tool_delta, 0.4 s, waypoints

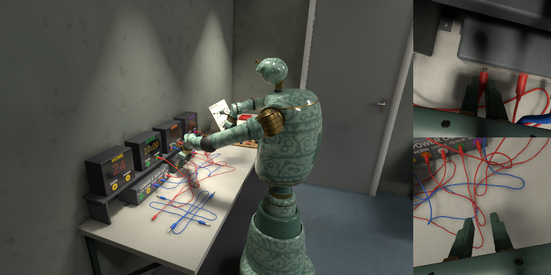R 107 541 1511, -37 91 16, 39 0 92, 26. L -181 704 1396, -35 93 15, 40 0 92, 11. Base. Camera 753, -1 34 94, 100 2 0

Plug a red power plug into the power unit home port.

R501500501500500500500 L513500504500501500489
